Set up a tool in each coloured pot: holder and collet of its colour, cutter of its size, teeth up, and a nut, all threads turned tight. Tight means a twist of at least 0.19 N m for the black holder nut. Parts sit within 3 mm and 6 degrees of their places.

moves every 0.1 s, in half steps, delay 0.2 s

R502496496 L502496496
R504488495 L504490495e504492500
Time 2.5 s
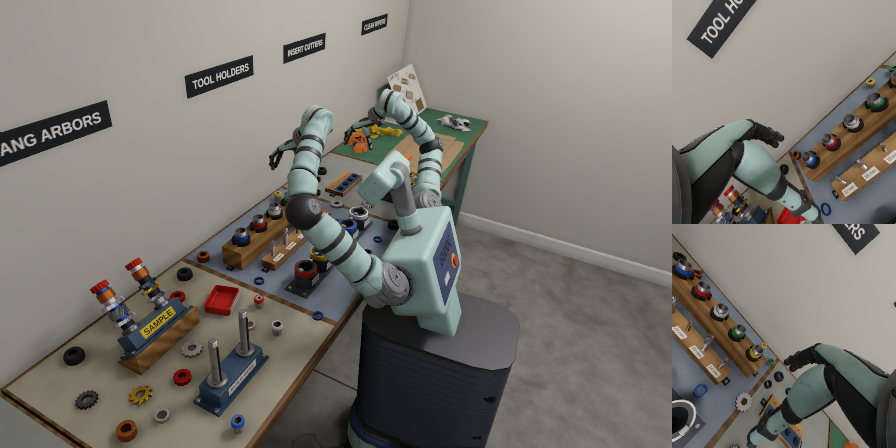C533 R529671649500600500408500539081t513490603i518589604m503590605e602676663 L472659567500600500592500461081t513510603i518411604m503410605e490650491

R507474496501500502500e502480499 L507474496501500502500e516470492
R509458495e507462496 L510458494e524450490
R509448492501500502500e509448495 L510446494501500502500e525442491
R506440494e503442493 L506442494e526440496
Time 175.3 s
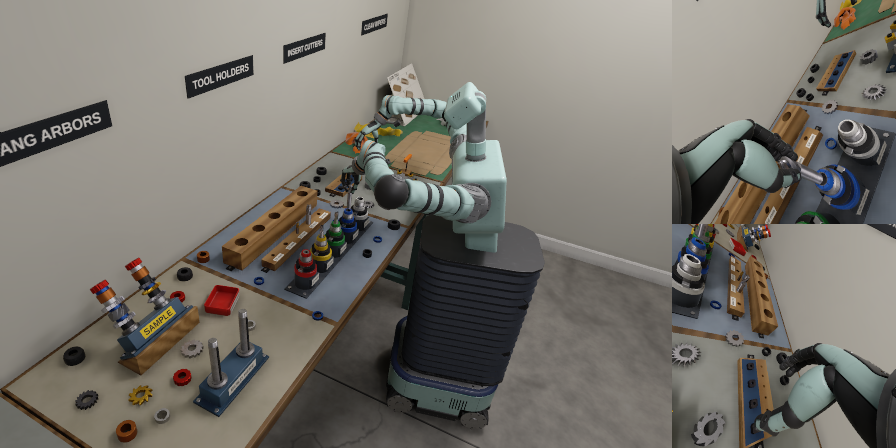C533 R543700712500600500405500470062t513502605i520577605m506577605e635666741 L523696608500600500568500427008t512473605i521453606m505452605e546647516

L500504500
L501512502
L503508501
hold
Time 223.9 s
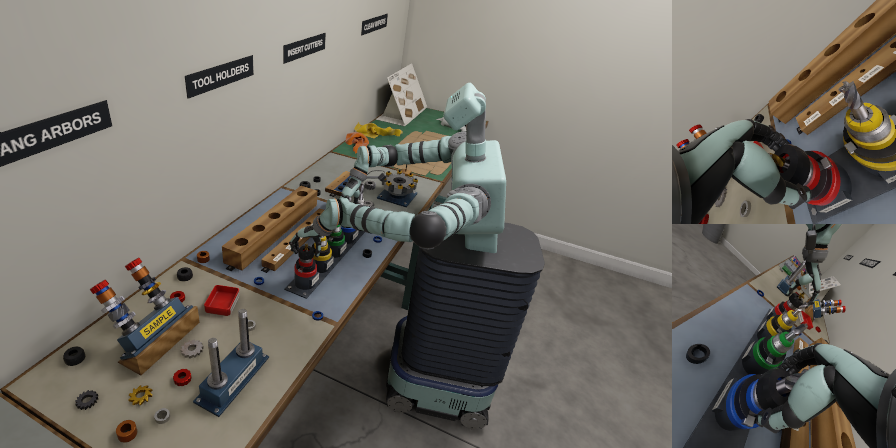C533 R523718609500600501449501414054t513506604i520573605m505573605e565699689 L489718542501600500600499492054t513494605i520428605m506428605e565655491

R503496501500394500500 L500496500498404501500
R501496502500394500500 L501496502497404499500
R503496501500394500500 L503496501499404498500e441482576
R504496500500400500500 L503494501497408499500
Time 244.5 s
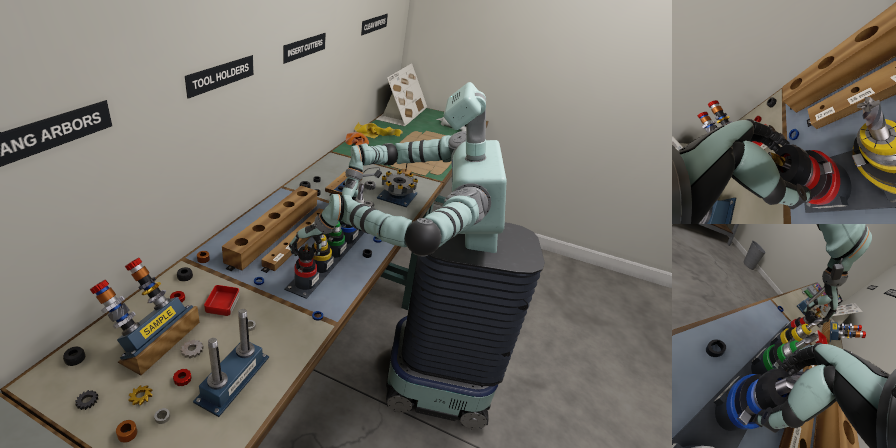C533 R523718609500600501463501407054t513506605i520572605m505573605e564698690 L489718542501600501600499509054t512494604i520427605m505428606e564663490

R503496501500402500500 L503498501497392499500e433484574
R503496501500404500500 L501496502497398499500
R506496501500404500500 L502492503497434499500
R506496501500408500500 L504492502497476499500
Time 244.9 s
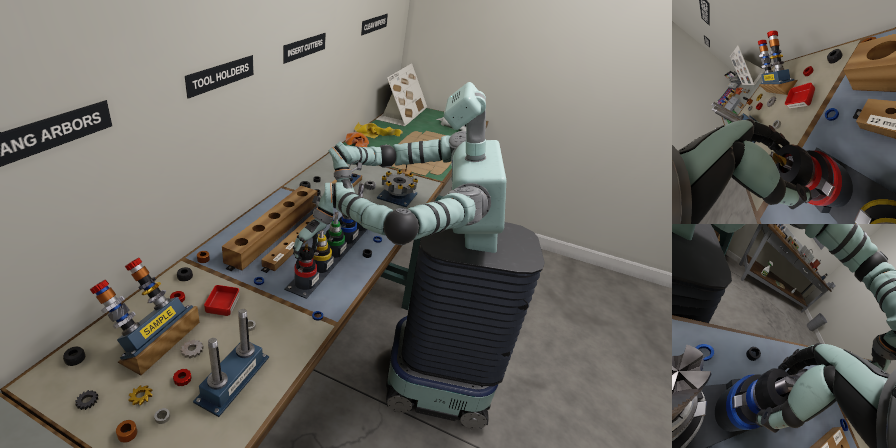C533 R522718609500600500545500411054t513506605i520572605m505573605e559692675 L488718542500600501554499584054t513494604i520427605m505428606e548660506

R504496500499440503500
L504496500
hold
hold
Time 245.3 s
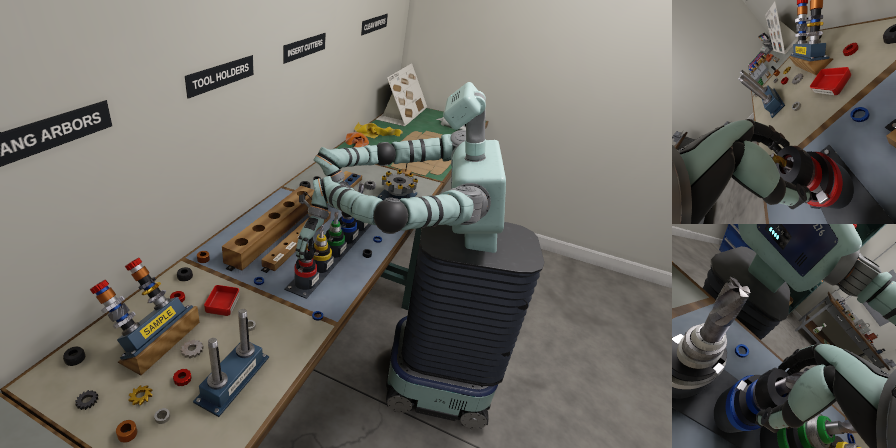C533 R523718608500600499585499447054t513506605i520572605m505573605e557685663 L489718541499600500537500593054t513494604i520427605m505428606e547659508

hold
R503496501
L502498499
L502500499
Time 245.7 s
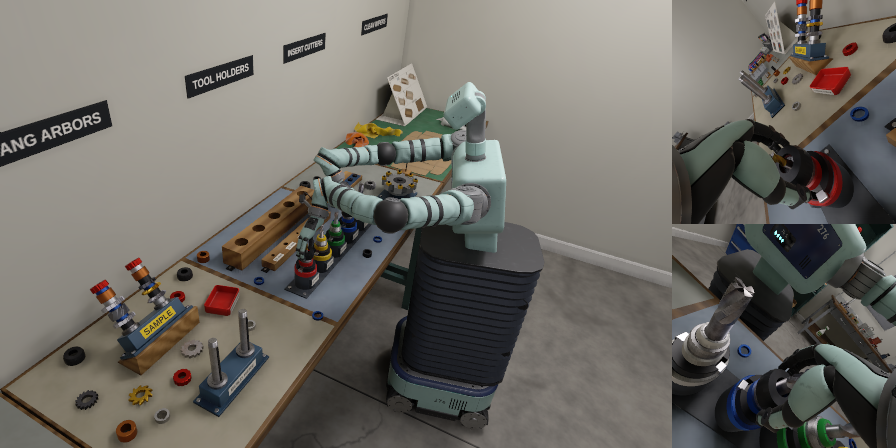C533 R522718609500600499585500447054t513506605i520572605m505573605e557685663 L488718542500600500537500593054t513494604i520427605m505428606e546659509

hold
hold
hold
Rt500505500i500495500m500495500 L504496502500502500500t500495500i500505500m500505500
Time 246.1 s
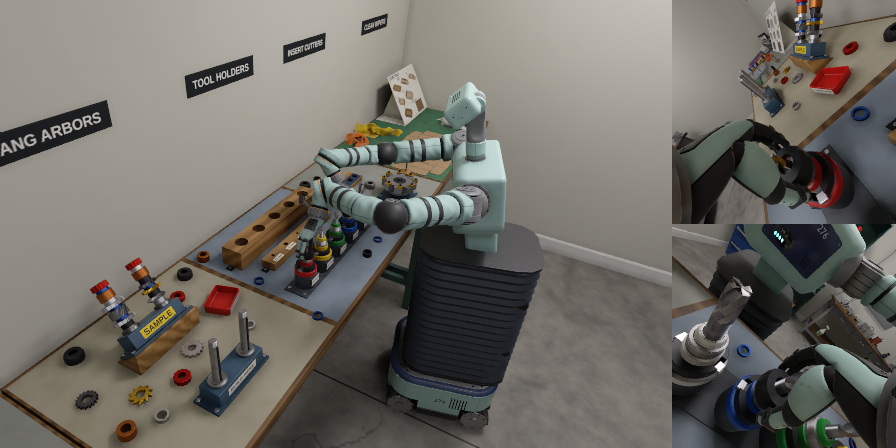C533 R522718609500600500584500446054t513506605i520572605m505573605e557685663 L488718541500600500537500593054t513494604i520427605m505428606e546660508

R504496502500504500500 L504496502500504500500
R504496502500508500500i500495500m500495500 L503496501500508500500t500495500m500505500
R504498502500514500500t500504500i499500500m500498500 L503496501500514500500t500501500i500505500m500506500
R504498502500526500500t500504500m500501500 L503496501500526500500t500501500i500505500m500506500
R504498502500540500500t500506499i499496499m500497499 L503496501500540500500i500502500m500501500
